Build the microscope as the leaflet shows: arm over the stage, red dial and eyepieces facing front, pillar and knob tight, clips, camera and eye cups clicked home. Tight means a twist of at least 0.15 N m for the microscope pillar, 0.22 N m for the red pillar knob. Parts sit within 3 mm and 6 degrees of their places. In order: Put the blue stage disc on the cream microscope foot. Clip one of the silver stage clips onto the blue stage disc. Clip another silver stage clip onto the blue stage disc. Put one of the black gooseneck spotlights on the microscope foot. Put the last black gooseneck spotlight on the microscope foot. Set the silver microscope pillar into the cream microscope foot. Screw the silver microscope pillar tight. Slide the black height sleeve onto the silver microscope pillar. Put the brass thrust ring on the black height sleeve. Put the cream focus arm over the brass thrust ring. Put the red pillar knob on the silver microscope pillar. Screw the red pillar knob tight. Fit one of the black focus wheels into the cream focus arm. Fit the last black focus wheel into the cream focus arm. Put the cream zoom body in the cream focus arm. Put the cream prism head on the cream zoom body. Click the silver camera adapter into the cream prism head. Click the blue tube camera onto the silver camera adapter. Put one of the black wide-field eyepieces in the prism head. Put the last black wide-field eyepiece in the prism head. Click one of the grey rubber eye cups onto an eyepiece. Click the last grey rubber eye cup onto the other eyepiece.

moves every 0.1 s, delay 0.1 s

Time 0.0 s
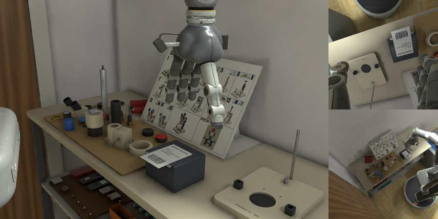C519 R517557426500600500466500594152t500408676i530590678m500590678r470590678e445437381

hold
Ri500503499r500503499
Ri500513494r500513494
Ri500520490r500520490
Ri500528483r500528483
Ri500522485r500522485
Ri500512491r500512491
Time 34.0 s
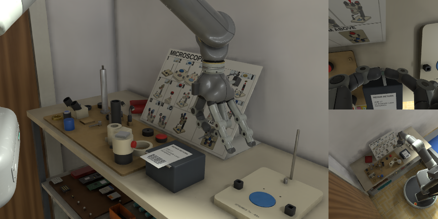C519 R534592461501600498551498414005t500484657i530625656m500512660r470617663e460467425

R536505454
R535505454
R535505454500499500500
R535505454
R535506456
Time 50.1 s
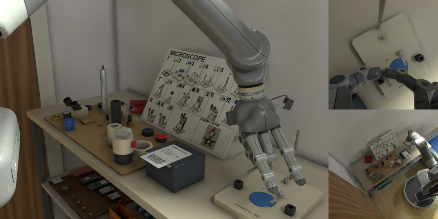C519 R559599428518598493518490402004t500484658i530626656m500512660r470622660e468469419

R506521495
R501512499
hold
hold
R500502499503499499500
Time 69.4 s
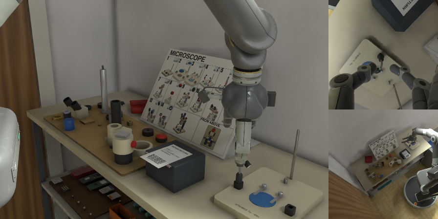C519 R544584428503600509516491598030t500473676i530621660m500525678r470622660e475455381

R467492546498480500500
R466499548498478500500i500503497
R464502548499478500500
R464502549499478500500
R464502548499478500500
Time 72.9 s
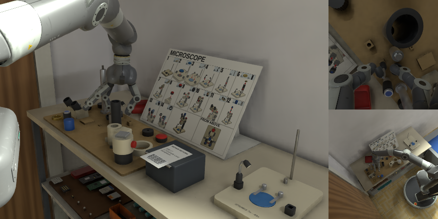C519 R459603544494600499401494492030t500473676i530625657m500525678r470625657e451505451

hold
hold
Rt500506500m500495500
Rm500494500
Rt500506500m500494500
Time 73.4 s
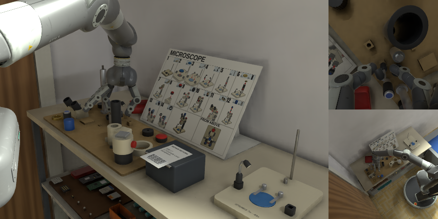C519 R459604544494600500401494492025t500475676i530625657m500523678r470625657e451505451

Rt500507500m500494500
Rt500506500m500494500
Rt500506500m500494500
Rt500502499m500497499
Rt500507497i500497503m500490496r500497503
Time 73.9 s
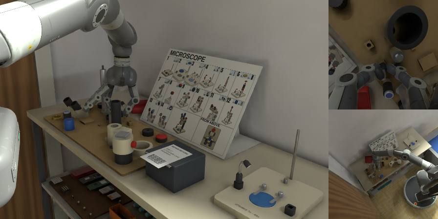C519 R459604544494600500401494492012t500482677i530625657m500517679r470625657e451505451

Rt500512494i500493506m500482491r500493506
Rt500515493i500493506m500477489r500493506
Ri500492506r500492506
Ri500492506r500492506
Ri500492506r500492506
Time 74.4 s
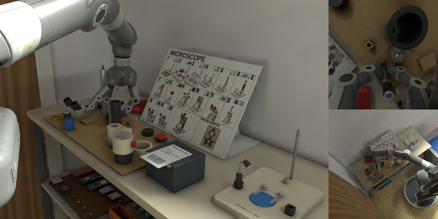C519 R459604544494600500401494492009t500483676i530616664m500516678r470616664e451505451

Ri500492505r500492505
Ri500492505r500492505
R500498499i500492505r500492505
R500489499i500492505r500492505
R500477500i500492504
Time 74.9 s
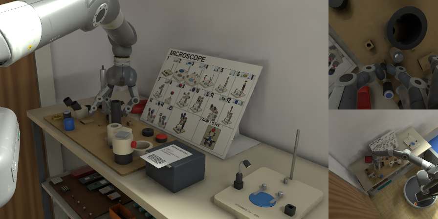C519 R459603544494600500401494492009t500483676i530604672m500516678r470604672e451505451

R500463500
R501453499500501500500
R505448493499504500500i500497501
R511450485499509500500
R521464473499517500500
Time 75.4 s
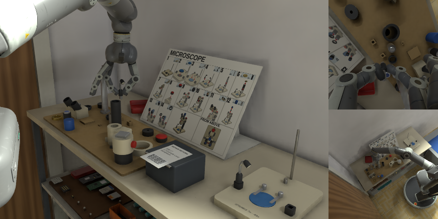C519 R461580543495600500400495496009t500483676i530596676m500516678r470600675e450493448

R529480461498524500500e521463468
R534492455498527499500
R535498454498528499500
R535500454498528499500
R536500454499528499500
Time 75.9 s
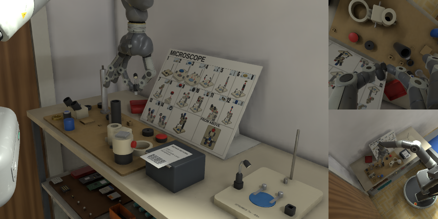C519 R478572520496600500410497543009t500483676i530595676m500516678r470600675e459473431

R535500454499528499500
R534499454499529500500
R534500455499529500500
R536500454498528499500
R535500454499528499500
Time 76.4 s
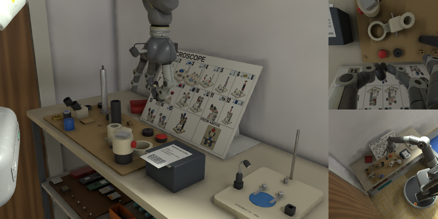C519 R497573495498600501446498584009t500483676i530595676m500516678r470600675e463461414

R534500454499528499500
R535500454499528499500
R535500455499528499500
R535500454499528499500
R535500454500528499500
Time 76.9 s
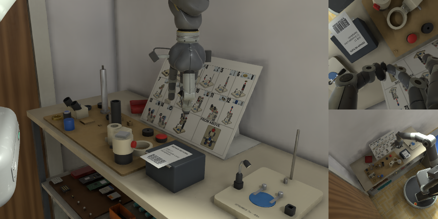C519 R516573469500600500498500600009t500483675i530595676m500516678r470600675e464454403

R534500454500528499500
R535500454500528499500
R535500455500528499500
R535500454501528499500
R535500454501528498500
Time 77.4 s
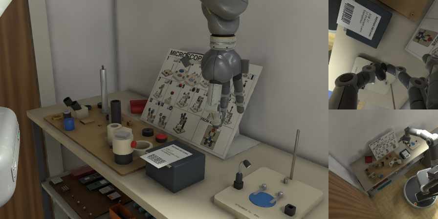C519 R536573444502600500551499586009t500483675i530595676m500516678r470600675e467452394

R535500454501529498500
R534500455501528499500
R535500455501528499500
R535501454501528499500
R534504455501527499500
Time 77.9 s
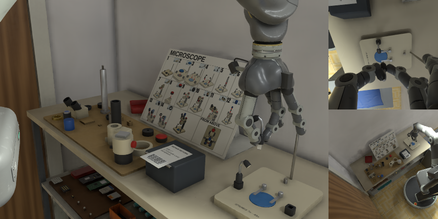C519 R555573418504600501589496546009t500483675i530595676m500516678r470600675e472454388

R530516461501524499500
R524529468501520499500
R514538482501512499500
R505540493
R500534500
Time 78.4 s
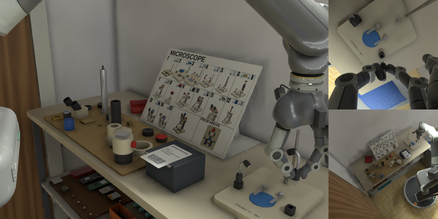C519 R568587401505600501599495512009t500483675i530595676m500516678r470600675e482463384

R499524501
R499512501500500499500
R499504500
hold
hold
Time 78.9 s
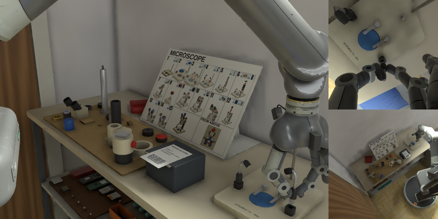C519 R568596401506600501599494512009t500483675i530595676m500516678r470600675e486467385

R500503501500497499500
R499506501500495498500
R498505500
hold
hold
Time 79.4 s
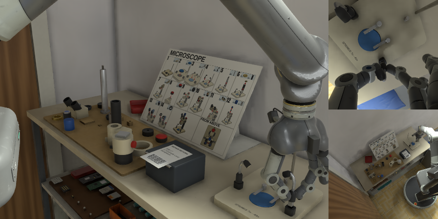C519 R567597402507600501598493516009t500483675i530595676m500516678r470600675e486467385

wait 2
R501502499
R501504499
R500504500
R500503500
R500504500
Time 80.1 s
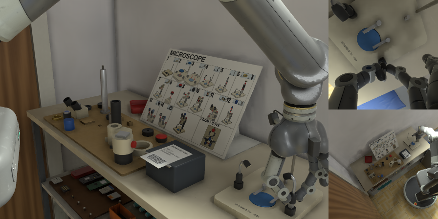C519 R568599402507600501598493516009t500483675i530595676m500516678r470600675e487468385

R500505500
R500504500
R500504500
R500504500
R500504500t500513495i500499500m500477489
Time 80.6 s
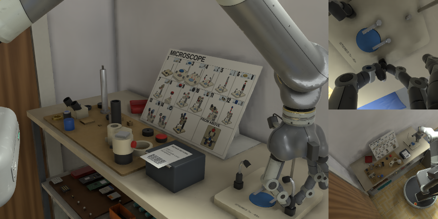C519 R568601402507600501598493516009t500483675i530595676m500516678r470600675e488469385

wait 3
Rt500507498m500488496
Rt500501500m500499500
Rt500499500m500501500
Rt500497500m500502500
Rt500496499m500503499
R500501500t500491500i500509496m500507500r500507496
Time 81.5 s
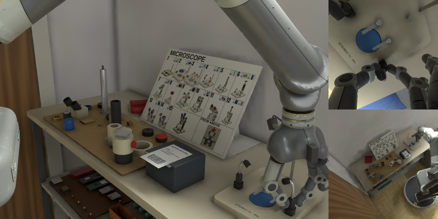C519 R568602402507600501598492516014t500481676i530594676m500518678r470600675e488470385

Ri500519490m500507500r500514491
Rm500505500r500519487
Rt500498500i500516489r500517488
Ri500513490r500512491
R500492500i500511492r500506494
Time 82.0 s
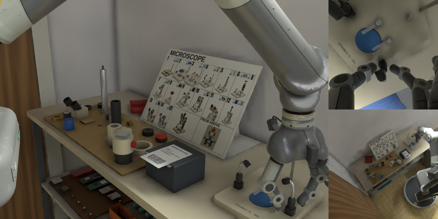C519 R568602402507600501598492516029t500473676i530613666m500525678r470617663e488470385

R500480500r500503497
R499466500501499500500i500503497r500502498
R499455501i500501499r500505496
R495453509500498501500
R486459523499495502500r500503497
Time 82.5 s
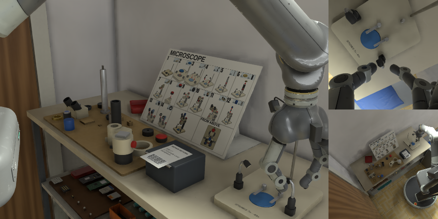C519 R567588402508600502598492517029t500473676i530624658m500525678r470622660e483463383

R480465534498493502500
R477469539498492502500
R476470540499492502500
R476471539499492502500
R476470539499491502500
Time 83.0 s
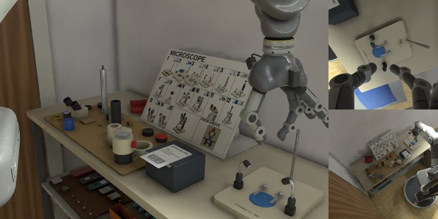C519 R557568419505600501595495529029t500473676i530625657m500525678r470625657e471453388

R477470539499491502500
R477471539499492502500
R477471539500492502500
R479473536500492503500
R482476531500493502500
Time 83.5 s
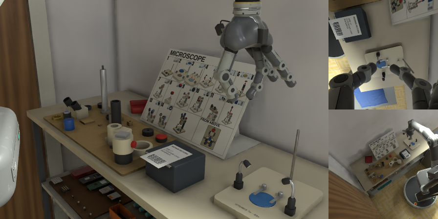C519 R544552441503600500589497545029t500473676i530625657m500525678r470625657e462449393

R485481525500495501500
R488485519500496501500
R493491512
R497497505500499501500
hold
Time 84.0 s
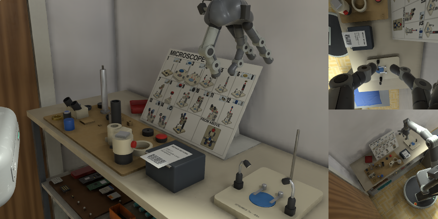C519 R536542453501600500585499553029t500473676i530625657m500525678r470625657e459448396

hold
hold
hold
B499500503
B497500511
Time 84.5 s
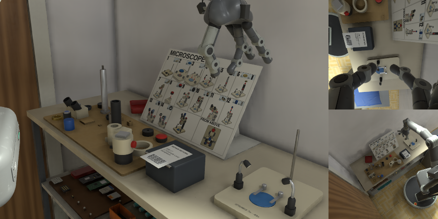C519 R536542454500600500585500553029t500473676i530625657m500525678r470625657e459448397

B494500522
R498500501 B491500534
B488500545
R499499501 B486499554
R499499501 B483499562
